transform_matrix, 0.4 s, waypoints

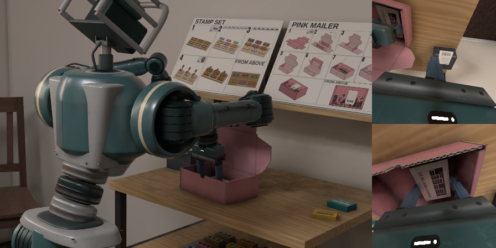R 484 46 35, 14 0 -99, 8 100 1, 73. L 480 230 202, 31 -3 -95, 8 100 0, 0. Base. Camera -906 -1229 567, 69 70 -18, 71 -70 2
right matrix: -0.986 0.084 0.144 0.484 0.084 0.996 -0.005 0.046 -0.144 0.007 -0.990 0.035; gripper: 0.073
left matrix: -0.946 0.083 0.313 0.480 0.079 0.997 -0.026 0.230 -0.314 0.000 -0.949 0.202; gripper: 0.000
base: 0.000 0.000 0.000

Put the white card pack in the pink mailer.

right matrix: -0.986 0.083 0.146 0.485 0.084 0.996 -0.003 0.047 -0.146 0.010 -0.989 0.018; gripper: 0.069
